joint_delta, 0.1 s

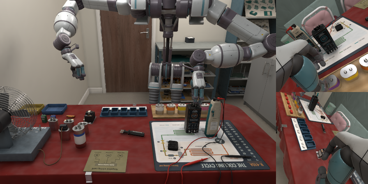R joints 58 103 -82 114 129 -34 -75, 375 -527 194, 1 0 -100, 56 83 0, 10, tips 24 37 133, 26 80 136, 8 54 93. L joints 35 62 -76 142 1 -86 93, 361 196 106, 0 0 -100, -98 -20 0, 44, tips 21 -26 153, 34 -90 155, 9 -91 154. Torso joints 554. Base. Camera 1438 65 600, -90 -18 -39, -19 98 -1

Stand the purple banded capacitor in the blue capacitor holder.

R499500501500499501503500t500500500i500500500m500500499 L480492489488470506509501t500500500i500500500m500500500 B500500500
